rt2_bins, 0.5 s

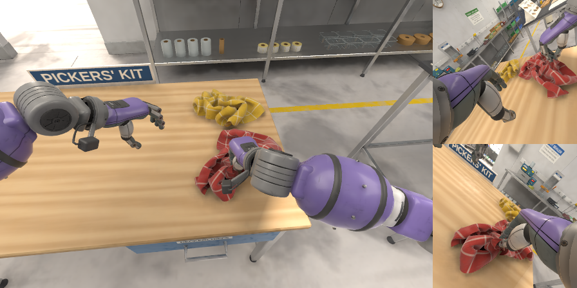R 420 -87 902, 15 2 -99, 98 14 15, 0, tips 17 42 125, 22 55 126, 6 49 124, -12 47 122. L 481 138 984, 12 -12 -98, -69 70 -17, 60, tips 15 -9 124, 21 -84 126, 4 -85 125, -13 -84 121. Base. Head -5 52. Camera 123 -6 1384, 61 -5 -79, -9 -100 0

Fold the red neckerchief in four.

0 152 136 179 131 108 139 255 128 128 128 128 128 128 128 128 128 128 128 128 128 128 128 128 128 128 95 128 128 128 128 128 128 128 128 128 128 128 128 128 128 128 128 128
